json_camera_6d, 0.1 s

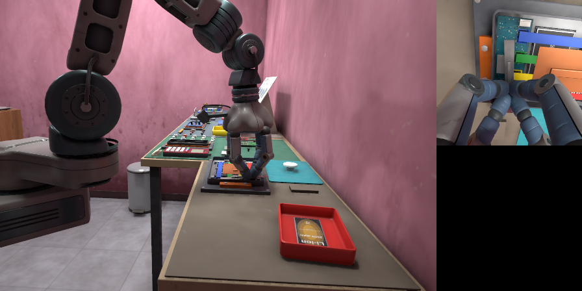R 74 58 685, 9 97 22, 66 -22 71, 6, tips 0 -12 157, 12 0 156, 0 12 157, -9 0 155. Base. Camera 240, 3 -98 -21
{"arm": {"position": [0.074, 0.058, 0.685], "rotation": [-0.743, -0.082, 0.665, 0.664, -0.220, 0.715], "gripper": 0.006, "thumb": [0.000, -0.012, 0.157], "index": [0.012, 0.000, 0.156], "middle": [0.000, 0.012, 0.157], "ring": [-0.009, 0.000, 0.155]}, "base": [0.000, 0.000, 0.000]}

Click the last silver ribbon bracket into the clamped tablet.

{"arm": {"position": [0.073, 0.054, 0.684], "rotation": [-0.738, -0.092, 0.669, 0.671, -0.210, 0.711], "gripper": 0.000, "thumb": [0.000, 0.003, 0.148], "index": [-0.009, 0.000, 0.143], "middle": [0.000, -0.010, 0.143], "ring": [0.010, 0.000, 0.144]}, "base": [0.000, 0.000, 0.000]}
